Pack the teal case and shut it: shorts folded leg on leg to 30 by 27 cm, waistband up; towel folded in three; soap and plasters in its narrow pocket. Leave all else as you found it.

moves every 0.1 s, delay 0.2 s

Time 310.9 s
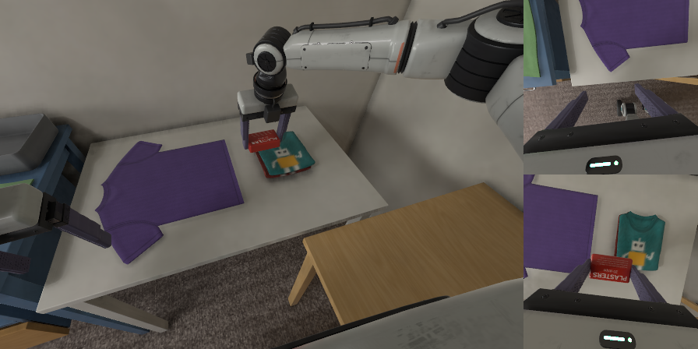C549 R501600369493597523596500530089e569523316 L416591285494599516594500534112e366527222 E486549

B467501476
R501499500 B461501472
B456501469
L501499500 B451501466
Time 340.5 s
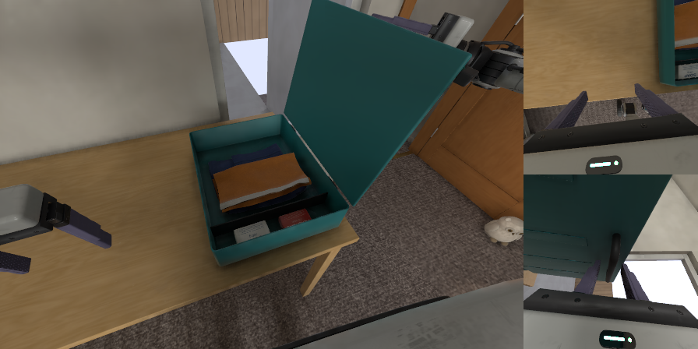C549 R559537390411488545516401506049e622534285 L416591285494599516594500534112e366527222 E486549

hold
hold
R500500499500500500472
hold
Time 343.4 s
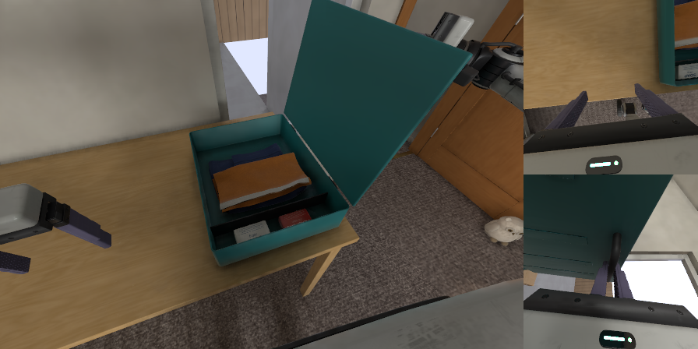C549 R559537390411489545516401505014e621550285 L416591285494599516594500534112e366527222 E486549

R486497494502500495500
R485497494502499495500
R484497494502499495500
R482497493502499494500
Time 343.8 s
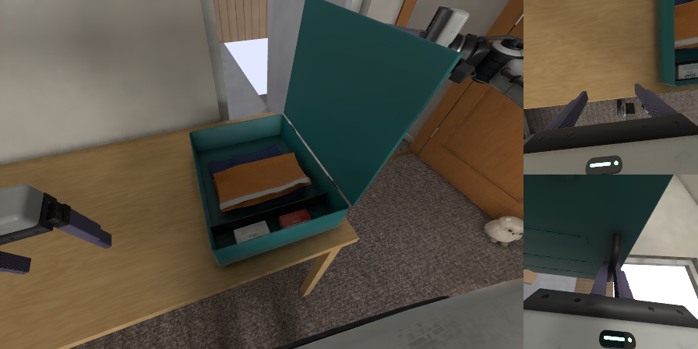C549 R553536388411493545509400503014e621550284 L416591285494599516594500534112e366527222 E486549

R480498492502499494500
R480498492502499494500
R479499492502499493500
R478500492502499493500
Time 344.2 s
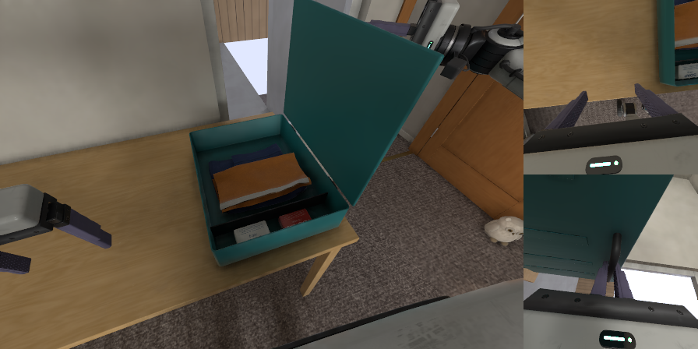C549 R546535385411500545499400500014e622547283 L416591285494599516594500534112e366527222 E486549

R477500491503499493500
R476501491503499493500
R476502491503499492500
R476503491503499492500
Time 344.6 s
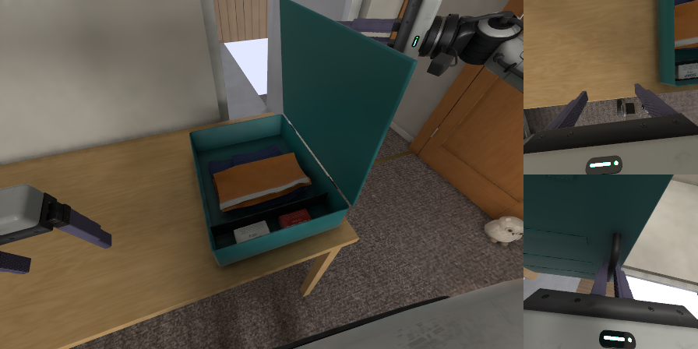C549 R536535382411509545488401496014e623545284 L416591285494599516594500534112e366527222 E486549

R475504490503499492500
R474506490503499492500
R474507490503499492500
R474508490502499492500
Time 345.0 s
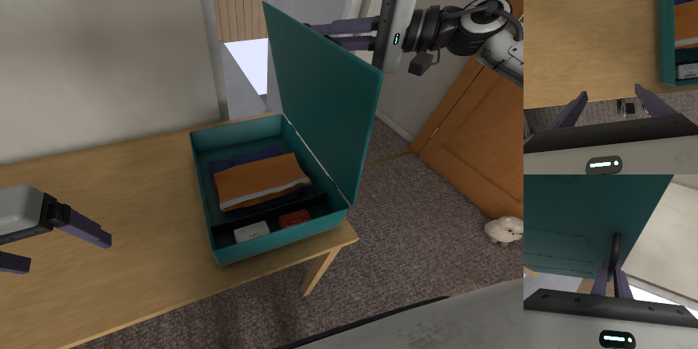C549 R525536378413519546475404492014e622542285 L416591285494599516594500534112e366527222 E486549

R474509490502498491500
R474510490503498491500
R474511490503499491500
R474513490503499491500
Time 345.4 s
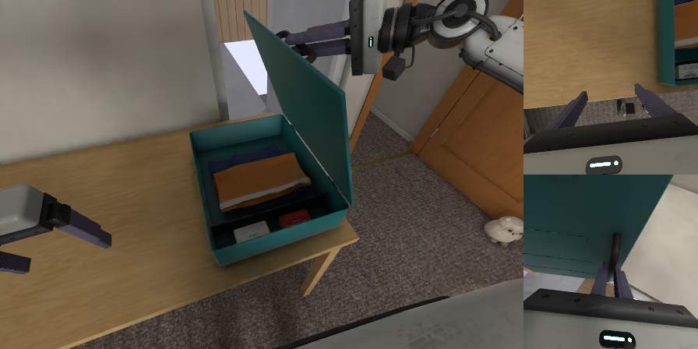C549 R513540375416528547462408487014e619540289 L416591285494599516594500534112e366527222 E486549

R475514490502498491500
R476515490502498491500
R476516490503499490500
R477517490503499490500
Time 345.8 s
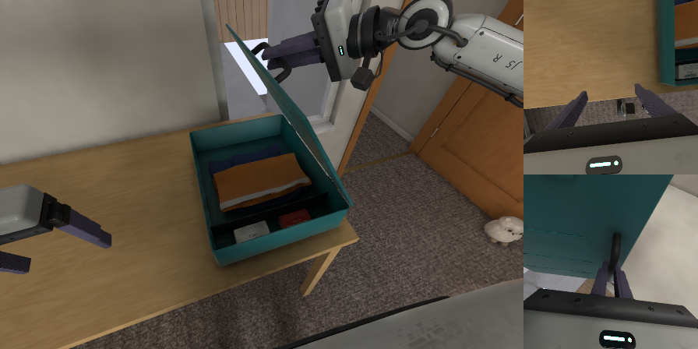C549 R502545371421538549449416483014e614537295 L416591285494599516594500534112e366527222 E486549

R478518491502498491500e484495514
R479518491502498491500
R480519491502499490500
R480520491502499491500
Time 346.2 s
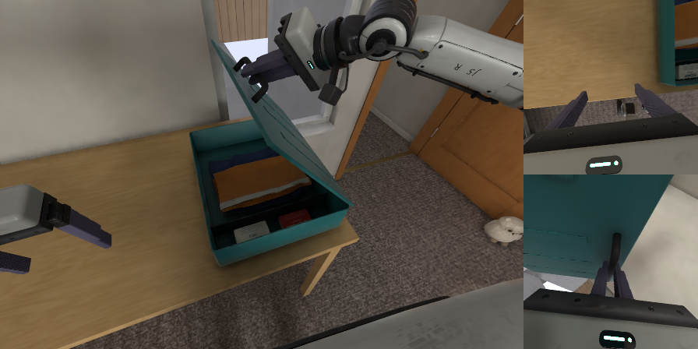C549 R491552367427546551437425479014e607535301 L416591285494599516594500534112e366527222 E486549

R481521491502499491500
R483521492502499491500
R484520492502499491500
R485521493502499491500
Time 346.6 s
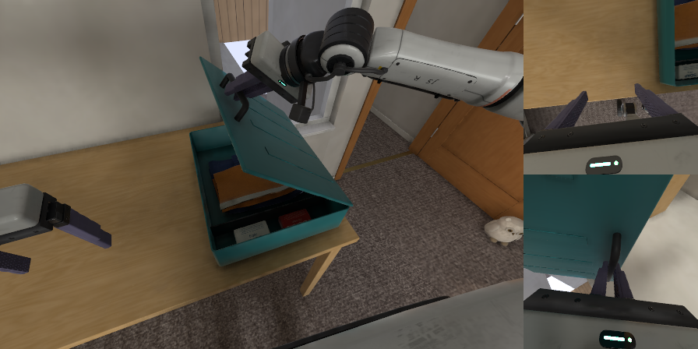C549 R482561364435554553427436476014e598535307 L416591285494599516594500534112e366527222 E486549

R486521493502499491500
R487521493501499492500
R488521493501499492500e480500507
R489520494501499492500e482500506
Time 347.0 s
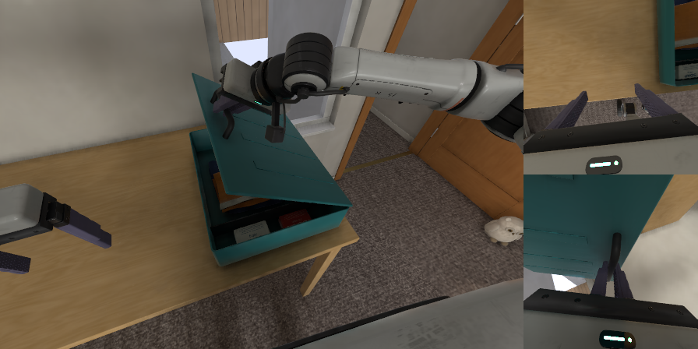C549 R475570362442559556419447473014e588536312 L416591285494599516594500534112e366527222 E486549

R491519494501499492500e483502505
R492519494501499493500e484502504
R492519495501499493500e483499504
R493518495501499493500e484495504
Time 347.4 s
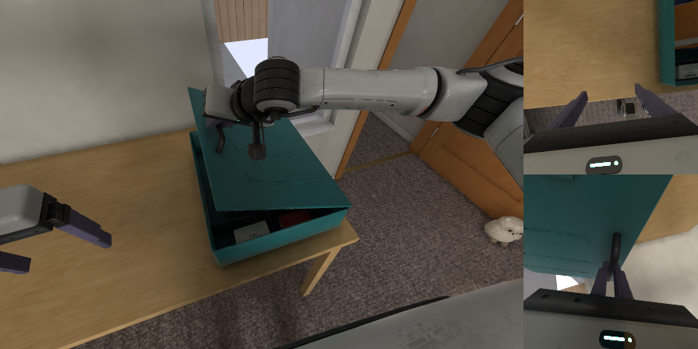C549 R470579360449563558414458471014e579537314 L416591285494599516594500534112e366527222 E486549

R494517495501499494500e486497502
R495515496500499494500
R496514496500499495500
R496513496500499495500
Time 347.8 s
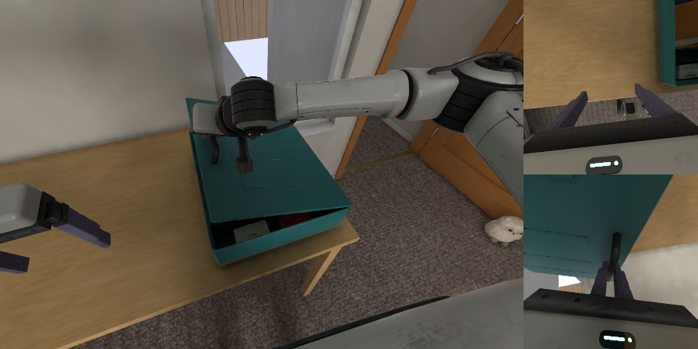C549 R467586358455566560410467470014e572536316 L416591285494599516594500534112e366527222 E486549

R497511496500499496500
R499506497
hold
hold
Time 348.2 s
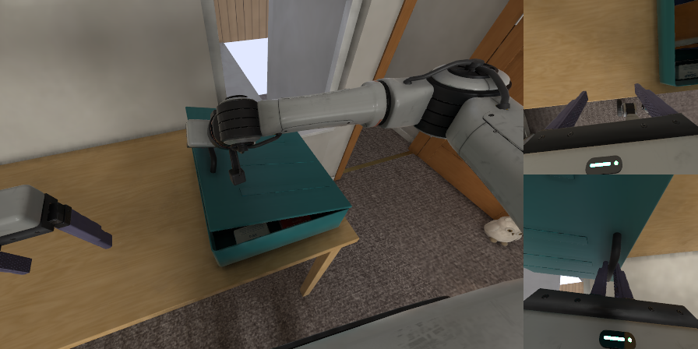C549 R464592358460568562409474469014e566538317 L416592285494599516594500534112e366527222 E486549

R499506497500499498500
R498512496500499496500
R496517496501500494500
R496521496501500493500
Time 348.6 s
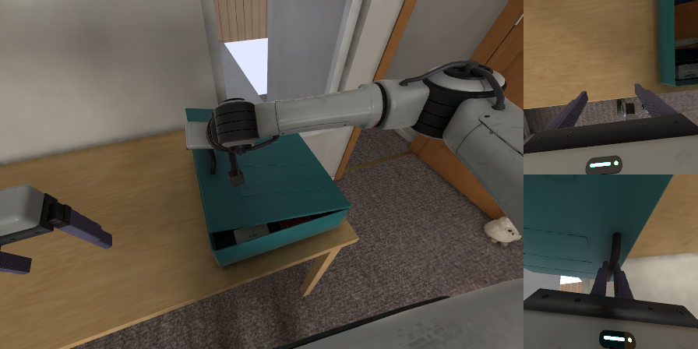C549 R464594358461568562408475469014e565539317 L416592285494599516594500534112e366527222 E486549

R496523496502499492500
R497523496502499492500
R498521496501500493500e484503499
R498519497501500494500e485505498
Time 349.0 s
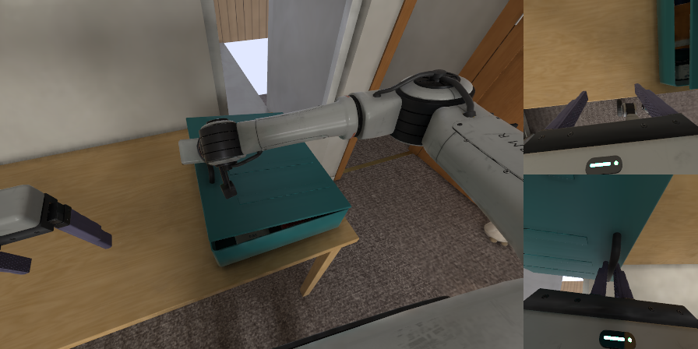C549 R462602357468570564406486468014e558542317 L416592285494599516594500534112e366527222 E486549

R499516497501500495500e488507498
R500513497501499496500e492503499
R500510497500500496500e494502499
R501507498500500497500
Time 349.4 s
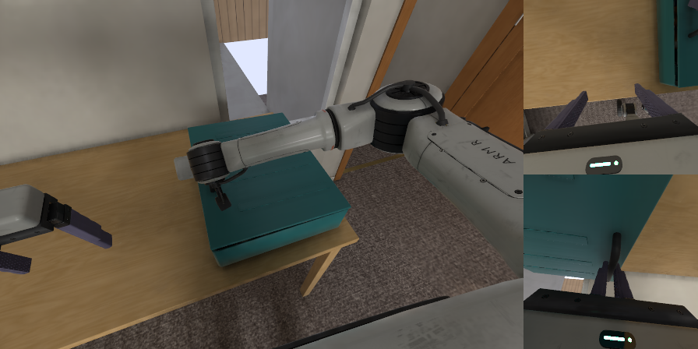C549 R461611357474570566405495468014e551544316 L416592285494599516594500534112e366527222 E486549

R501505498
R501506498500500498500
hold
hold
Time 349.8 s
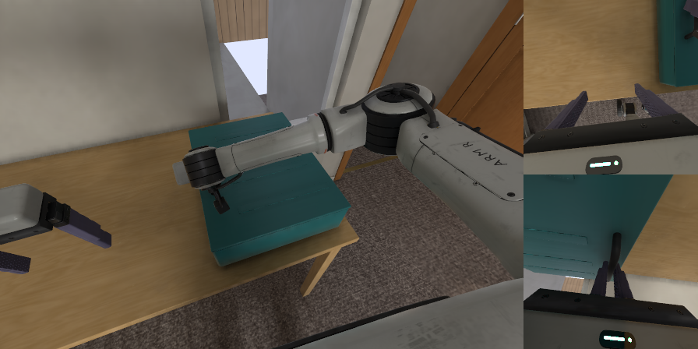C549 R460613357476570567405499468014e548545316 L416591285494598516594500534112e366527222 E486549

R501504497
R501503497499500499540
R500502497499500499540
R500502497499500499540
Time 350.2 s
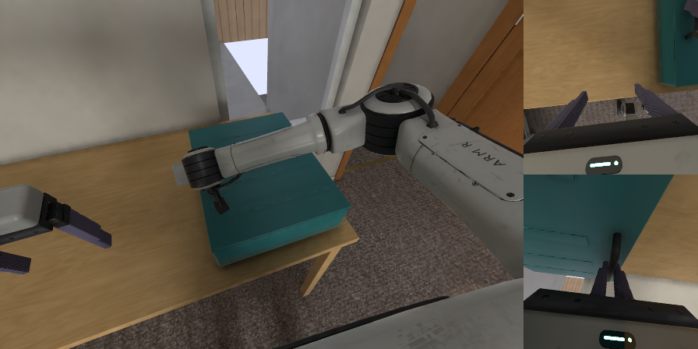C549 R460613357477570568405500468014e548545316 L416591285494599516594500534112e366527222 E486549

R500502498499500499540
R501502498499500499540
R501501500499500499524
hold
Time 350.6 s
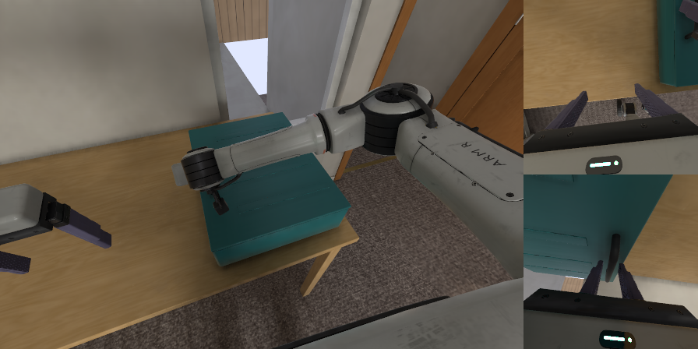C549 R460613356477570567405500468047e548545316 L416591285494599516594500534112e366527222 E486549

R500500500500500500500
R501498499500500500506
R503491493500500500500
R505481486500500500512
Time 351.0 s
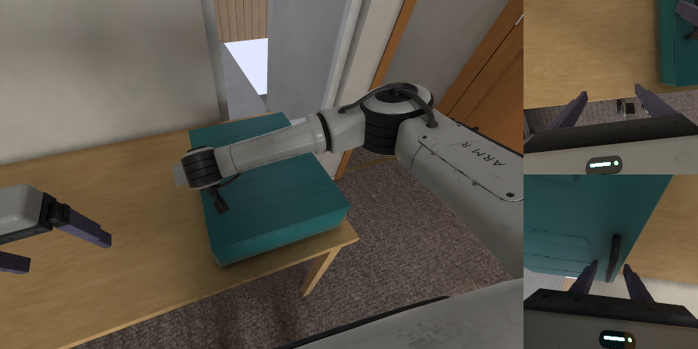C549 R460613356477571567405500468066e548545316 L416591285494599516594500534112e366527222 E486549

R507473479
R509469476500500500505
R511469478
R514470481500501500504e510481502
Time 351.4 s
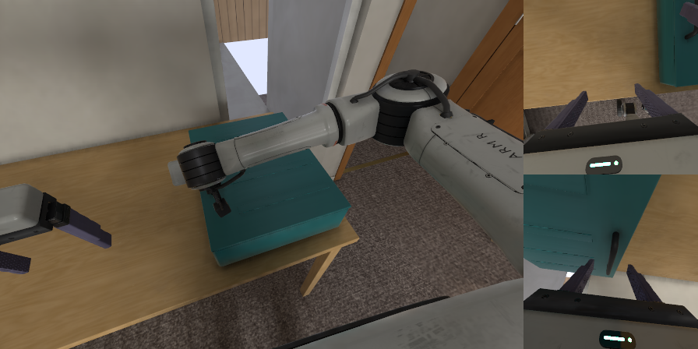C549 R463604349477571567406500467084e550541316 L416591285494599516594500534112e366527222 E486549

R519471483e514479501
R524471485500500499503e518481500
R529472488
R534473491499500500504
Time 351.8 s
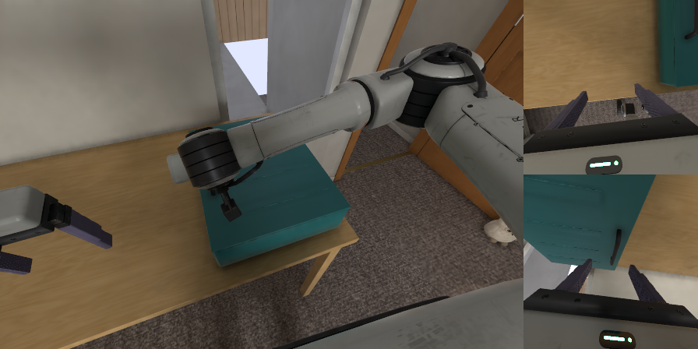C549 R470591340477570567405500467091e556533317 L416592285494599516594500534112e366527222 E486549

R539474494
R543476496500501499504
R546477498
R547478501e551490484
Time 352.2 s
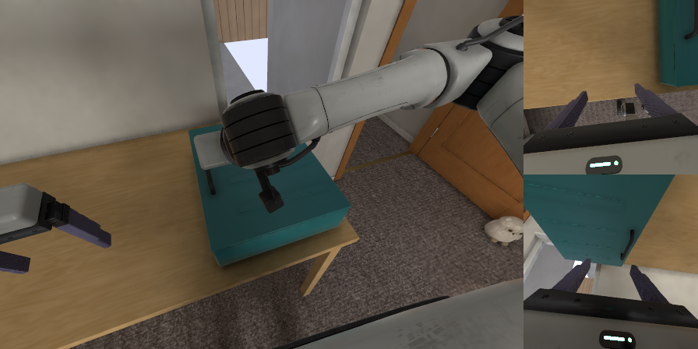C549 R486578336476571567406499467099e570526316 L416591285494599516594500534112e366527222 E486549

R539484502e543491483
R526490502
R512496502
R504499501
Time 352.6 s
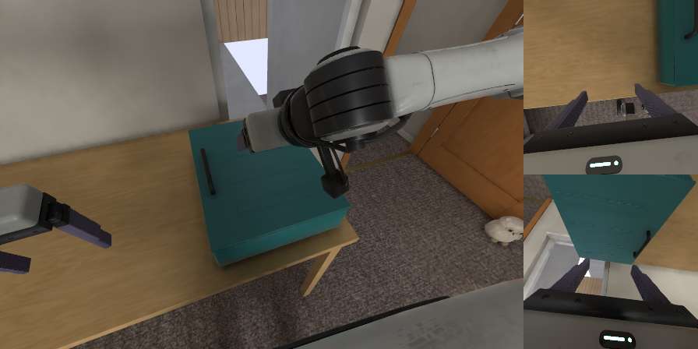C549 R504570336477571567405500467099e590522310 L416591285494599516594500534112e366527222 E486549

hold
hold
hold
hold
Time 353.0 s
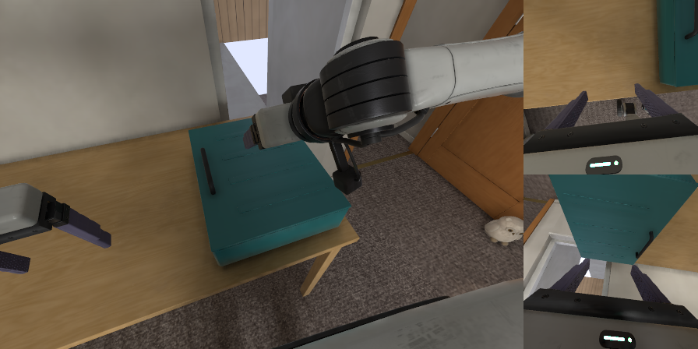C549 R506569336477571567405500468099e594522308 L416591285494599516594500534112e366527222 E486549

hold
hold
hold
hold
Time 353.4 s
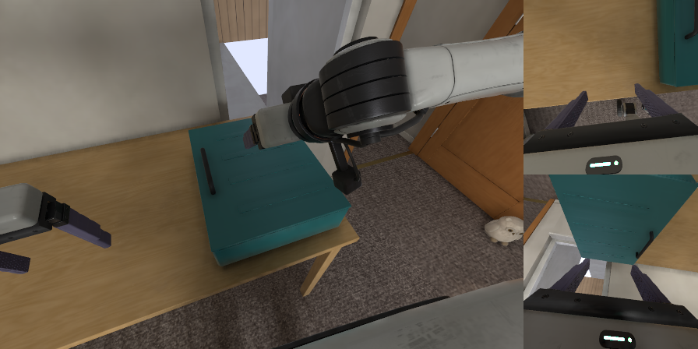C549 R506569336478571567405500468099e594522308 L416591285494599516594500534112e366527222 E486549

hold
hold
hold
hold
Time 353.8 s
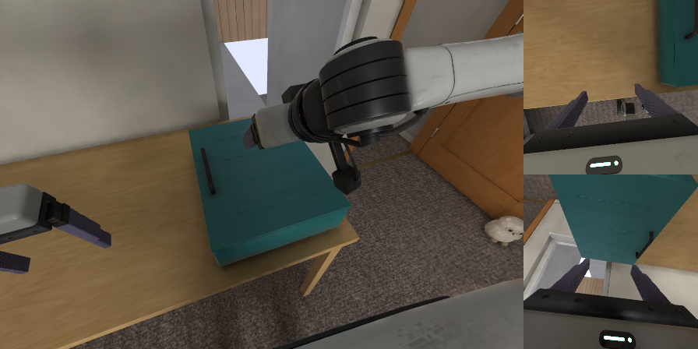C549 R506569336478571567405500468099e594521308 L416591285494599516594500534112e366527222 E486549

done
